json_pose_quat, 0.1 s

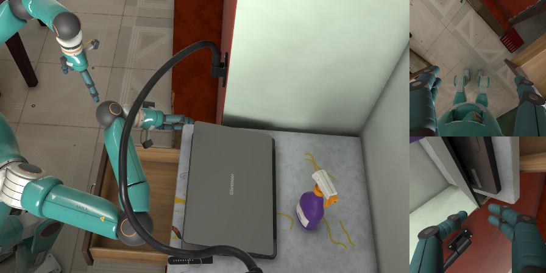R 580 -348 861, 79 -33 -51, -19 66 -73, 36, tips 0 -27 145, 12 26 146, -12 26 147. L 438 -37 858, 0 0 -100, 0 -100 0, 126, tips 0 75 145, 12 -74 147, -12 -74 147. Camera 44 -980 2032, 39 39 -83, 75 -66 4
{"right": {"position": [0.580, -0.348, 0.861], "rotation": [0.379, -0.262, 0.828, -0.319], "gripper": 0.036, "thumb": [0.000, -0.027, 0.145], "index": [0.012, 0.026, 0.146], "middle": [-0.012, 0.026, 0.147]}, "left": {"position": [0.438, -0.037, 0.858], "rotation": [0.001, 1.000, 0.000, 0.001], "gripper": 0.126, "thumb": [0.000, 0.075, 0.145], "index": [0.012, -0.074, 0.147], "middle": [-0.012, -0.074, 0.147]}}

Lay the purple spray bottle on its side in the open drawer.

{"right": {"position": [0.580, -0.334, 0.876], "rotation": [0.409, -0.254, 0.831, -0.277], "gripper": 0.044, "thumb": [0.000, -0.032, 0.145], "index": [0.012, 0.030, 0.146], "middle": [-0.012, 0.030, 0.147]}}
